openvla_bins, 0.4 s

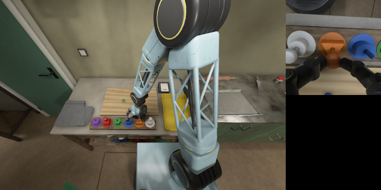R -31 177 857, -3 63 78, -100 -3 -2, 22, tips 0 -24 175, 30 95 176, 0 21 177, -30 95 176. Base. Camera 924, 0 -62 -78

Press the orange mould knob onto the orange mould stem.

128 135 137 128 128 128 13 128 128 128 128 128 128 128 128 128 128 128 128 128 128 128
